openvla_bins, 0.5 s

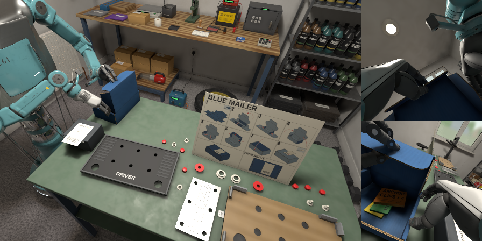R -383 -54 923, 10 44 89, 88 38 -29, 59, tips 15 10 124, 21 84 125, 4 84 125. L -323 -189 912, 69 66 -31, -21 58 79, 1, tips 14 -40 123, 22 -54 127, 5 -57 126. Base. Camera 1540, 6 -71 -70

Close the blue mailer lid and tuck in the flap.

128 128 128 128 128 128 154 128 127 128 128 128 128 128 128 128 121 130 132 132 127 134 15 126 145 134 130 110 134 129 118 131 128 128 128
